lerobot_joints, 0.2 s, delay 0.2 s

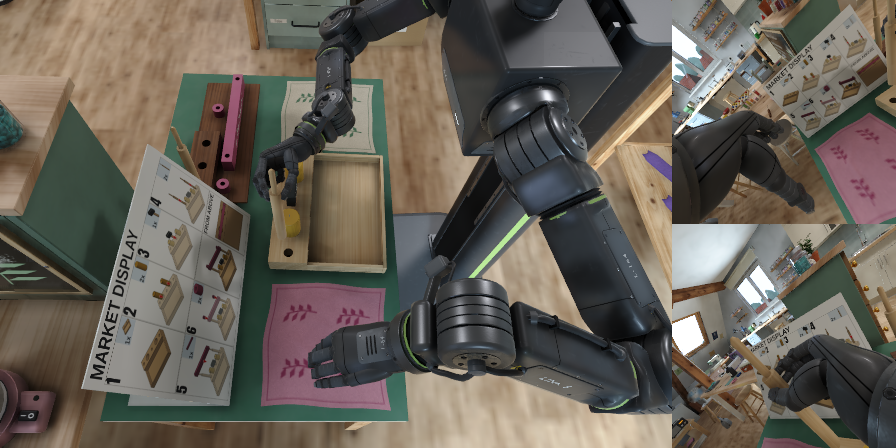R joints 48 20 -77 115 -11 -44 146, 455 164 1024, 9 98 -17, 100 -9 0, 14, tips 13 24 104, 20 50 106, 4 50 105, -8 35 47, -18 35 43. L joints -56 65 83 127 85 -81 13, 343 454 1085, 0 0 -100, -100 0 0, 81, tips 13 10 103, 18 -89 104, 3 -90 105, -11 -90 102, -24 -88 86. Torso joints 729. Base. Camera 397 559 1644, -6 -47 -88, -100 6 4
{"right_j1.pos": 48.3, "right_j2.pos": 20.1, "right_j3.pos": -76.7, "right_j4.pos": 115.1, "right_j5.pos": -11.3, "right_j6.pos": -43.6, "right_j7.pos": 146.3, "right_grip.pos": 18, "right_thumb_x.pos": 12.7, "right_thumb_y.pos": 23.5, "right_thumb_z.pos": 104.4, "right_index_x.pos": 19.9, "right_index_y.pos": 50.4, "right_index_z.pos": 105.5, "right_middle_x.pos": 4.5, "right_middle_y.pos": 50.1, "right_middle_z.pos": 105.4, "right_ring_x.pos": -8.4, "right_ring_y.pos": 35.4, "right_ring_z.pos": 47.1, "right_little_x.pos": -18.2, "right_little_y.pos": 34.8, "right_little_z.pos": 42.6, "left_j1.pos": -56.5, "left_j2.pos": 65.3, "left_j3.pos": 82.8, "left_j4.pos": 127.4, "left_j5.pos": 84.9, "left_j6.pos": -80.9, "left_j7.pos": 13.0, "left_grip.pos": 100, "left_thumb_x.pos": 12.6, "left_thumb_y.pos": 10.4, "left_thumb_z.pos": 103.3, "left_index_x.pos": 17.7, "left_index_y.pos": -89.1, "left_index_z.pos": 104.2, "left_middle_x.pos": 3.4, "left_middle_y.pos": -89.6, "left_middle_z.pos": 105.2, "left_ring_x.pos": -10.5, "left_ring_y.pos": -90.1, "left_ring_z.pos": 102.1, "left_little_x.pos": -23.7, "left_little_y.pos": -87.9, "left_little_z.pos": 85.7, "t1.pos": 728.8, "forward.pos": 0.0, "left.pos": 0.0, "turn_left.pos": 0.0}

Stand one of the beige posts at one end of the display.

{"right_j1.pos": 38.4, "right_j2.pos": 17.3, "right_j3.pos": -75.7, "right_j4.pos": 109.1, "right_j5.pos": -21.0, "right_j6.pos": -37.7, "right_j7.pos": 146.2, "right_grip.pos": 1, "right_thumb_x.pos": 13.7, "right_thumb_y.pos": 44.5, "right_thumb_z.pos": 97.4, "right_index_x.pos": 18.0, "right_index_y.pos": 39.2, "right_index_z.pos": 101.4, "right_middle_x.pos": 4.3, "right_middle_y.pos": 39.1, "right_middle_z.pos": 100.4, "right_ring_x.pos": -8.4, "right_ring_y.pos": 35.5, "right_ring_z.pos": 46.8, "right_little_x.pos": -17.6, "right_little_y.pos": 34.0, "right_little_z.pos": 43.2, "left_j1.pos": -56.4, "left_j2.pos": 65.4, "left_j3.pos": 82.8, "left_j4.pos": 127.4, "left_j5.pos": 84.9, "left_j6.pos": -81.0, "left_j7.pos": 13.1, "left_grip.pos": 100, "left_thumb_x.pos": 12.6, "left_thumb_y.pos": 10.4, "left_thumb_z.pos": 103.3, "left_index_x.pos": 17.7, "left_index_y.pos": -89.1, "left_index_z.pos": 104.2, "left_middle_x.pos": 3.4, "left_middle_y.pos": -89.6, "left_middle_z.pos": 105.2, "left_ring_x.pos": -10.5, "left_ring_y.pos": -90.1, "left_ring_z.pos": 102.1, "left_little_x.pos": -23.7, "left_little_y.pos": -87.9, "left_little_z.pos": 85.7, "t1.pos": 728.3, "forward.pos": 0.0, "left.pos": 0.0, "turn_left.pos": 0.0}
